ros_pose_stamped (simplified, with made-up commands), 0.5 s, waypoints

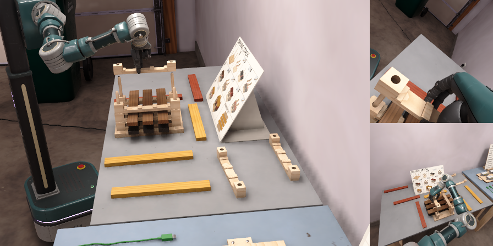R 299 -537 203, 1 1 -100, 37 93 1, 22, tips 16 28 124, 24 65 125, 6 65 125, -10 43 56, -22 41 51. Base. Camera -264 -2096 796, 39 80 -46, 89 -45 -5
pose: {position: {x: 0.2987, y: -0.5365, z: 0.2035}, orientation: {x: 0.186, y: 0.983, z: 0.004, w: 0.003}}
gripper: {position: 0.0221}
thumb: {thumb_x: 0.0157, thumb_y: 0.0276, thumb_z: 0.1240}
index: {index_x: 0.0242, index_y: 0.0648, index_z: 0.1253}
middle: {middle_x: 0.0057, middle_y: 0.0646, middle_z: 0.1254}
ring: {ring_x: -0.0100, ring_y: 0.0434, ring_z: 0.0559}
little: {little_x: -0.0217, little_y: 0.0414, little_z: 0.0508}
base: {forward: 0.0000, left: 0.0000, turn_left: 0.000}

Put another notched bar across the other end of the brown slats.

pose: {position: {x: 0.2986, y: -0.5366, z: 0.1887}, orientation: {x: 0.182, y: 0.983, z: 0.002, w: 0.007}}
gripper: {position: 0.0069}
thumb: {thumb_x: 0.0183, thumb_y: 0.0546, thumb_z: 0.1140}
index: {index_x: 0.0220, index_y: 0.0509, index_z: 0.1204}
middle: {middle_x: 0.0060, middle_y: 0.0511, middle_z: 0.1195}
ring: {ring_x: -0.0102, ring_y: 0.0436, ring_z: 0.0556}
little: {little_x: -0.0211, little_y: 0.0409, little_z: 0.0514}
base: {forward: 0.0000, left: -0.0001, turn_left: 0.000}
